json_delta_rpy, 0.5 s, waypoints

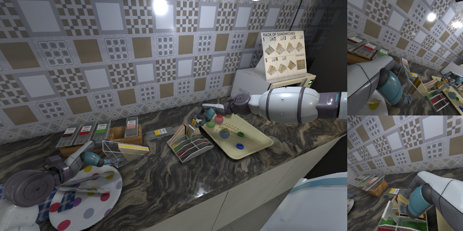R 609 -493 122, 10 75 -65, 99 -14 -1, 5, tips 22 40 152, 24 76 155, 9 55 79. L 623 -71 139, -19 -86 -48, -98 21 1, 52, tips 22 -23 153, 30 -95 155, 6 -96 154. Base. Head -34 35. Camera 177 -50 595, 68 -46 -57, -56 -83 0

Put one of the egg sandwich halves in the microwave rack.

{"right": {"position": {"x": -1.1, "y": 4.3, "z": -19.3}, "rotation": {"roll": -3.8, "pitch": 0.3, "yaw": 0.0}, "grip": 0.00, "thumb": {"thumb_x": 2.0, "thumb_y": 6.0, "thumb_z": -1.0}, "index": {"index_x": 0.8, "index_y": -6.1, "index_z": -1.6}, "middle": {"middle_x": 0.0, "middle_y": 0.0, "middle_z": -0.1}}, "left": {"position": {"x": -0.5, "y": 0.5, "z": 0.8}, "rotation": {"roll": -0.1, "pitch": 0.0, "yaw": 0.0}, "grip": 0.31, "thumb": {"thumb_x": 4.2, "thumb_y": -38.0, "thumb_z": -11.0}, "index": {"index_x": -0.6, "index_y": 26.0, "index_z": -5.9}, "middle": {"middle_x": -0.2, "middle_y": 11.4, "middle_z": -3.3}}, "base": {"forward": -0.1, "left": 0.1, "turn_left": 0.0}}
